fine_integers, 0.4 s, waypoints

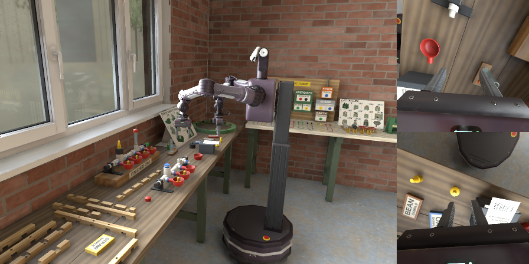R 361 -99 122, -1 0 -100, -41 91 0, 34. L 538 201 152, 0 1 -100, 97 24 0, 68. Base. Camera -113 1905 692, 29 -92 -27, -95 -31 2
36111,-9877,12228,6609,-30663,-51,3398,53789,20094,15192,-19315,-24726,-55,6806,0,0,0

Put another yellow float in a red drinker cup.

36111,-9726,12246,6608,-30656,-7,3398,53782,20256,15148,-19320,-24740,-21,6806,262,-1653,-1
